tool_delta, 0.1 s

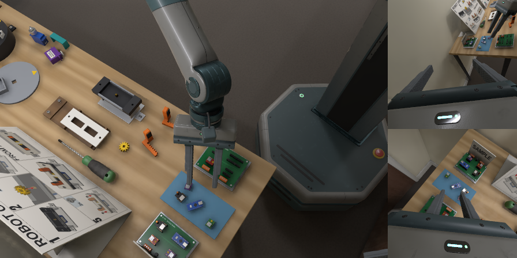R -12 779 236, -6 87 -49, -99 0 13, 48. L 276 611 -15, -87 48 -12, 5 31 95, 128. Camera 851, -4 90 43, 100 4 0

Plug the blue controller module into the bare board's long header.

R527508520517501472500 L500500500500500500500
